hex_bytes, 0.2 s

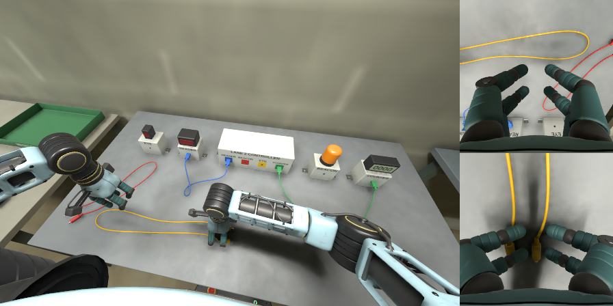R -35 633 188, -4 100 0, 10 0 100, 23, tips 19 -20 109, 19 20 109, -19 19 109, -19 -19 109. L -333 498 228, 0 100 0, -98 0 20, 22, tips 19 19 131, 19 -19 131, -19 -19 131, -19 20 131. Base. Head 12 50. Camera 638, 0 77 64, 100 0 0

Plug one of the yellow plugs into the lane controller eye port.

7FE800833800800800CB4800800800800800800800800800800800800800800800800800800CCC800800800800800800800800800800800800800800800800800
